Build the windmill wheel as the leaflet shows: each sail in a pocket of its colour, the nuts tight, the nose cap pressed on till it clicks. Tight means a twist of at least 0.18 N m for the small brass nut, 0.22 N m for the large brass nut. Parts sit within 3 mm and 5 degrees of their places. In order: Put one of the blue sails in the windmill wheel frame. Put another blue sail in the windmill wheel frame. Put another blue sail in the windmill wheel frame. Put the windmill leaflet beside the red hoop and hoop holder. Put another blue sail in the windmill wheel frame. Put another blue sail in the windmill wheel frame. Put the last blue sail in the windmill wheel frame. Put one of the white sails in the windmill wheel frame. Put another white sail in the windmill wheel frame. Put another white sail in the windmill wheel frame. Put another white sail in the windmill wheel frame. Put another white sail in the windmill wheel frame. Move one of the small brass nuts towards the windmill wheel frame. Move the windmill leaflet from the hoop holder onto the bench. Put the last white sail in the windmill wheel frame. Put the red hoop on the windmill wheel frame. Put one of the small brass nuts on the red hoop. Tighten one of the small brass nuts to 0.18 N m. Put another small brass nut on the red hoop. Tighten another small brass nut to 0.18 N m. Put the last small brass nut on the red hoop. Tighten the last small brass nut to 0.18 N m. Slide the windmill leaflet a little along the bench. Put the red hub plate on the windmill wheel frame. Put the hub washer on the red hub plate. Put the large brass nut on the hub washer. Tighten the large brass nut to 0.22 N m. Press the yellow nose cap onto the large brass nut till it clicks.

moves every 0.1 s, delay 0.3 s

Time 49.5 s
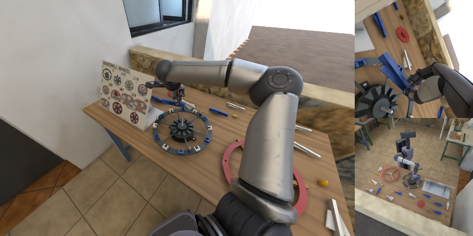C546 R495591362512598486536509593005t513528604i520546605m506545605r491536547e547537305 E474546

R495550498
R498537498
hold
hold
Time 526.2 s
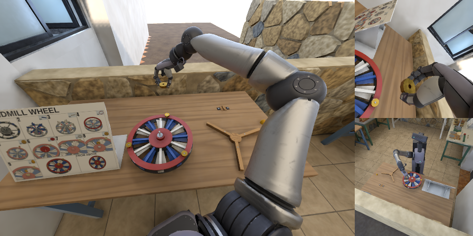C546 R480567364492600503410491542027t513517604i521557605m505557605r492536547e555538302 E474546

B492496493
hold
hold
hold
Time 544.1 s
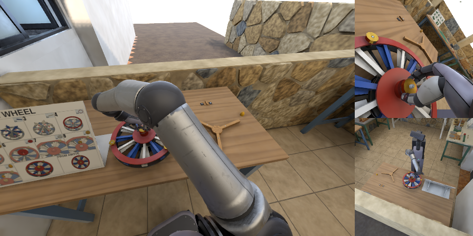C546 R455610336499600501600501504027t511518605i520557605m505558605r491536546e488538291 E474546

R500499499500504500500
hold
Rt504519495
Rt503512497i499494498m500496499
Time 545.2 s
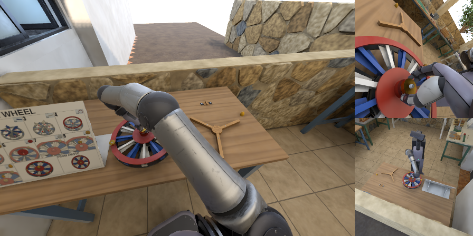C546 R455610336500600500595500467032t511515605i521560606m505560605r491536546e486546296 E474546

R500498499500433500500i499502500r501498506
R500498499500431500500t501501500r500499505e525460481
R500499499500431500500
R500499499500432500500r500500502e536466489
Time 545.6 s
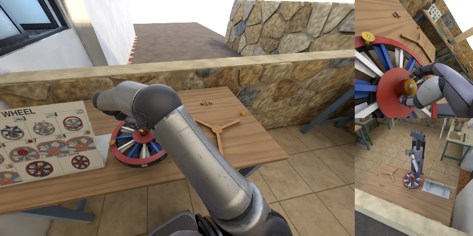C546 R455610336500600500597500526042t512512605i520566606m505566605r492534551e488536289 E474546

R500499499500432500500
R499499498500432500500e545476500
R499499498500431500500
R499500498500432501500
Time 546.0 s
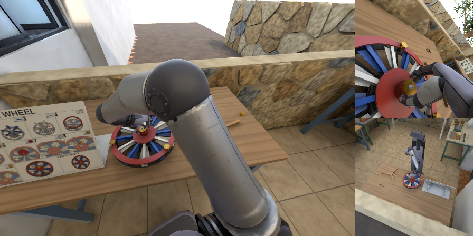C546 R455610337500600500550500587041t513513605i520566606m505566605r492534555e499524285 E474546

R499500498500432501500e556499521
R499500498500434501500
R499499499500436500500e568526542
R500499500500441500500
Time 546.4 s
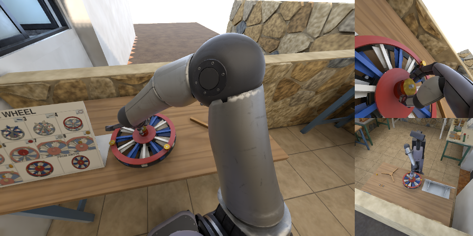C546 R455610336500600500475500597041t513513605i520566606m505566605r492534555e515520288 E474546

R500500500500445500500
R500500501500448501500
R500499501500447501500
R501499501500444501500
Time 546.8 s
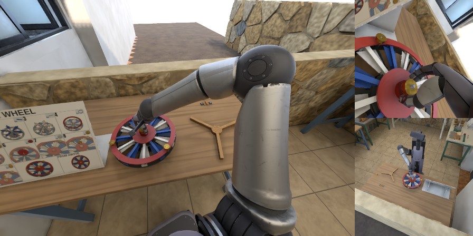C546 R454610336501600499423501564041t513513605i520566606m505566605r492534555e531526298 E474546

R501499500500439500500
R501500499500435501500
R499499498500432501500e469539519
R499499498500431501500
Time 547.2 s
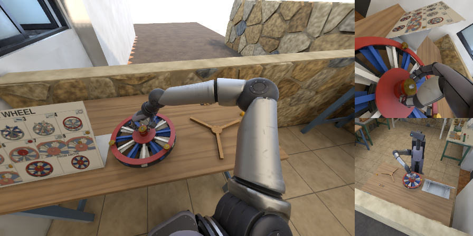C546 R455610336501600499400501500041t513513605i520566606m505566605r492534555e545551313 E474546

R499499498500431501500
R500500498500433501500
R499499498500450501500
R499499498500471500500
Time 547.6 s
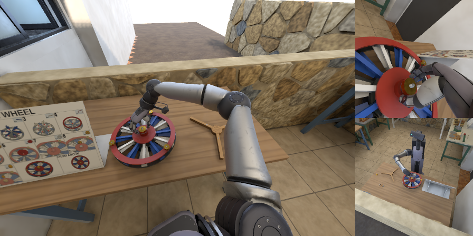C546 R455610336501600500428501431041t513513605i520566606m505566605r492534555e533562319 E474546

hold
hold
hold
hold
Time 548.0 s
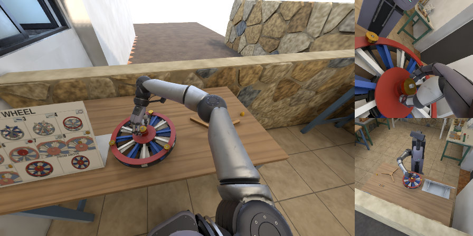C546 R455610336500600500464500407041t513513605i520566606m505566605r492534555e523564319 E474546

Rt500505500i500495500m500495500
hold
Rt500505500i500494500m500495500
Rt500500499i500494500m500495500
Ri500494500m500495500
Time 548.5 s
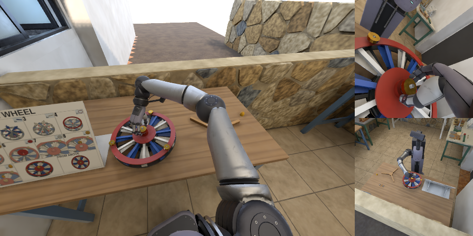C546 R455610336500600500465500406034t513515605i520563606m505563605r492534555e521564319 E474546

Rt500501500i500498500m500499500
Rt501508499i500497499m500498499
R500500500500504500500t501516498i499494498m500496498r500500498
R500500500500522500500t502519496i499491497m500493497e522501502
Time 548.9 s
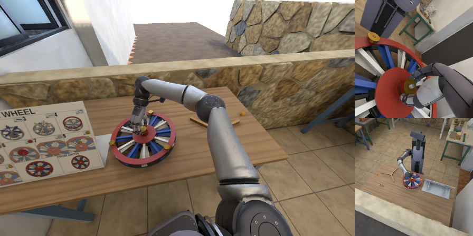C546 R455610336500600500465500406031t512515604i520559606m505559606r492534555e521564319 E474546

R500499499500543500500m500492497r500500497
R500499499501559500500t502517496i499490498m499491498
R500499499500566500500m499492498r500500498
R500499499500568501500r500500498
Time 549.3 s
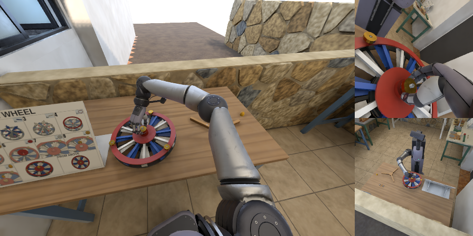C546 R455610336501600500448501415028t512518604i520559605m506559605r492534553e527564319 E474546

R500499499500568501500e539469483
R500499499500565501500i498489497r500500498
R499500499500562501500
R499500498500558501500t503517496r500501498e482432467
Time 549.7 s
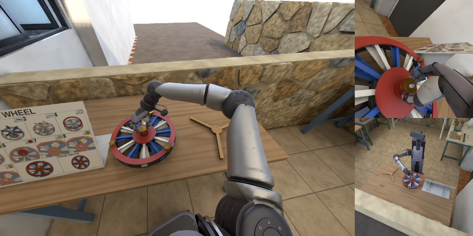C546 R455610336502600501403502474027t512518604i520559606m505559605r492534551e543556316 E474546

R499500498500556501500
R500499499500556501500
R500499499500557500500i499490498r500501499e426435438
R501499500500559500500
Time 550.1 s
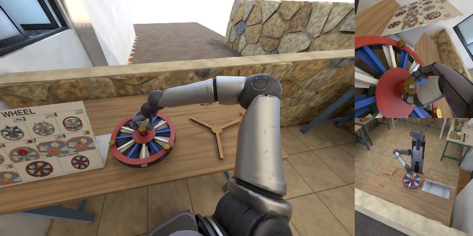C546 R454610336501600500409501541027t511518604i520558605m505558605r492535548e540537306 E474546

R501499500501563500500
R501499500501566500500e435490459
R500499500501568499500
R500500500501569499500
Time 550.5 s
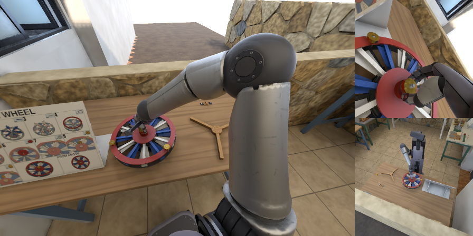C546 R455610336500600498452501588027t512518604i520558606m505558605r492536548e517519287 E474546

R500500499500569499500e456519496
R500500499500569500500e464526510
R500500499500569500500e472531521
R500500499500569500500e477536529
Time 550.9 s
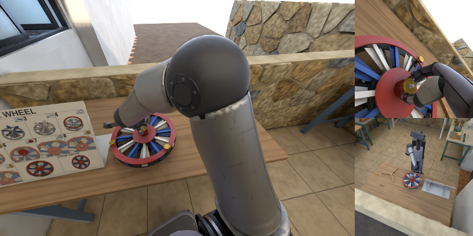C546 R455610337499600500527501596027t513517605i520557606m505557605r492536548e500521280 E474546

R500500499500569499500e479540531
R500500499499569499500
R500500499499569499500
R500500499499567500500
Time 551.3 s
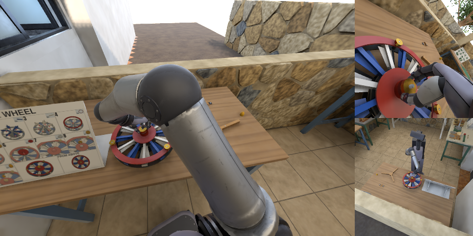C546 R455610336499600500582501557027t512517605i520557606m505557605r492536548e493528285 E474546

R500500499499551500500
R500500499499530500500t505519495i498491497r500501499
hold
hold
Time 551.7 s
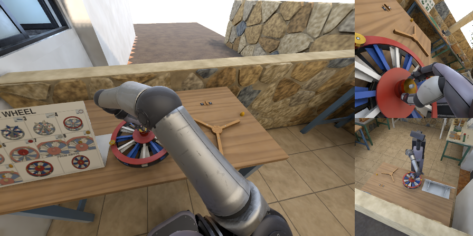C546 R455610336499600501597501477027t511517605i520557606m504558605r492536548e486544295 E474546

hold
hold
Rt502511498i499494499m501496499
Rt500502500i500499500m500499500
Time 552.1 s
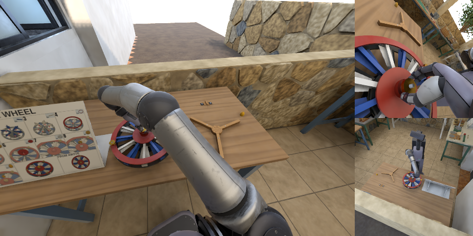C546 R455610336500600500594500467027t513518604i520558605m504558605r492537547e486546296 E474546

Rt500499500i500501500m500501500
R501499500500496500500t500498500i500502500m500503500
R500500500500479500500t500497500i500504500m500504500
R500499500500458500500t500495500i500507500m500507500r500499501
R500499499500442500500r500498505e509465478
R500498498500434500500t500499500r500497505
R500499498500432500500i500501500m501501500r500498506e523460480
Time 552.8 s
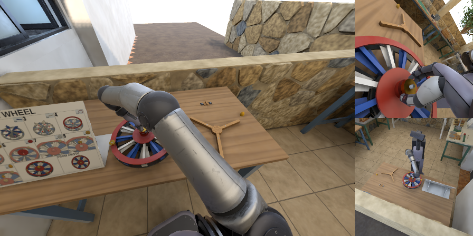C546 R455610336500600500596500472033t512515605i520561606m505561605r492537547e486545295 E474546

R500499499500432500500r500499504
R500499499500432500500r500500503e534466487
R499499499500432500500
R499499498500432500500r500500501e543475497
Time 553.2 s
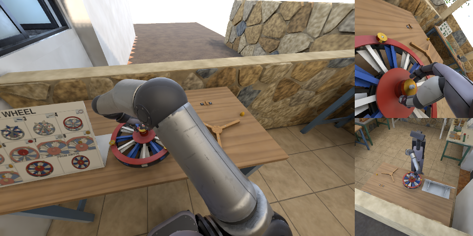C546 R455610336500600500587501549041t512512605i520566606m505566605r492534553e492530287 E474546

R499499498500433500500
R499499498500433501500e551487511
R499500498500433501500
R499500498500433501500
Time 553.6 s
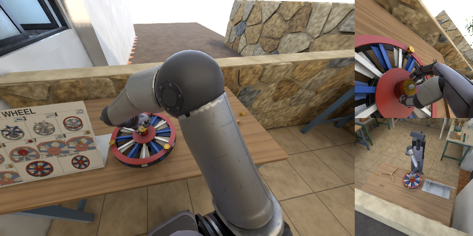C546 R455610337500600499537500593041t512512605i520566606m505566605r492534555e501523285 E474546

R499500499500435500500e566521539
R499499499500439500500
R500500500500443500500
R500499501500446501500
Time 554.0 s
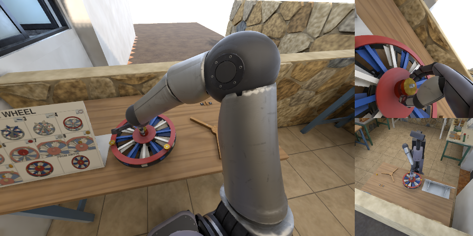C546 R455610336500600499454501589041t512512605i520566606m506566605r492533555e523522292 E474546

R501499501500446501500
R501499501500444501500
R501499500500440501500
R500500500500436501500
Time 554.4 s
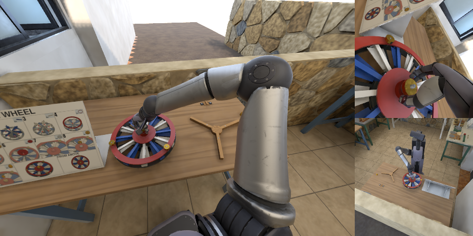C546 R454610336501600499409501542041t512512605i520566606m506566605r492533555e542540308 E474546

R499499499500433501500
R499499498500431501500e460533516
R499499498500431501500
R500500498500433501500
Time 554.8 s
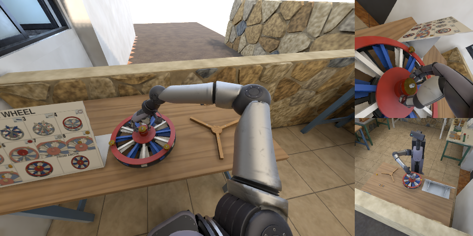C546 R455610336502600500403502477041t512512605i520566606m506566605r492533555e542557316 E474546

R500500498500451501500
R499499498500472500500
R500499498
hold
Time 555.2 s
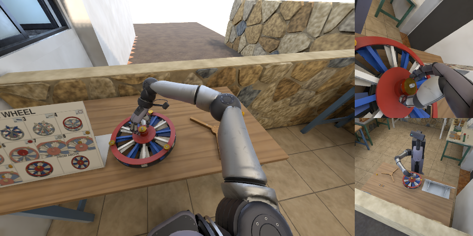C546 R455610336500600500446500416041t512512605i520566606m506566605r492534555e526564319 E474546

hold
hold
Rt500505500i500495500m500495500
hold
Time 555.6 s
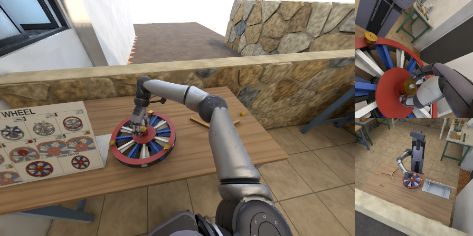C546 R455610336500600500460500408041t512512605i520566606m506566605r492534555e523564319 E474546

Rt500505500i500494500m500495500
Rt500505500i500494500m500495500
Rt500500499i500494500m500495500
Rt500501500i500498500m500499500
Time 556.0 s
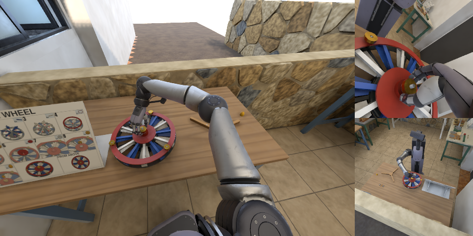C546 R455610336500600500460500408033t512516605i520562606m505561605r492534555e523564319 E474546

Rt501508499i500496499m500497499
R500499500500503500500t501516497i499494498m500494498r500500498
R500499500500521500500t502520495i499491497m499492496
R499499499500542500500r500500497
R499499499501559500500t501515496i499491498m500491497e552488496
